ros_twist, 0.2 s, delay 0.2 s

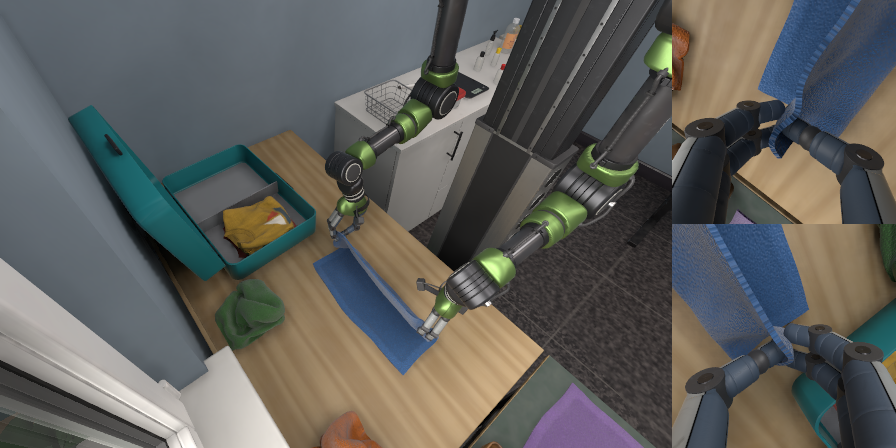R 383 -177 120, 38 0 -93, 86 -37 35, 0, tips 0 -5 141, 12 9 145, -12 6 144. L 390 183 120, 38 0 -92, -86 -38 -35, 0, tips 0 5 141, 12 -8 144, -12 -6 144. Base. Camera 803 308 942, -41 -49 -77, -79 61 3

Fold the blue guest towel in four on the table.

right_twist: {linear: {x: 0.060, y: -0.005, z: -0.076}, angular: {x: -0.02, y: 0.16, z: 0.00}}
right_gripper: {position: 0.000}
right_thumb: {thumb_x: 0.000, thumb_y: 0.000, thumb_z: 0.000}
right_index: {index_x: 0.000, index_y: 0.000, index_z: 0.000}
right_middle: {middle_x: 0.000, middle_y: 0.000, middle_z: 0.000}
left_twist: {linear: {x: 0.070, y: 0.001, z: -0.074}, angular: {x: -0.02, y: 0.16, z: 0.00}}
left_gripper: {position: 0.000}
left_thumb: {thumb_x: 0.000, thumb_y: 0.000, thumb_z: 0.000}
left_index: {index_x: 0.000, index_y: 0.000, index_z: 0.000}
left_middle: {middle_x: 0.000, middle_y: 0.000, middle_z: 0.000}
cmd_vel: {linear: {x: 0.000, y: 0.000}, angular: {z: 0.00}}
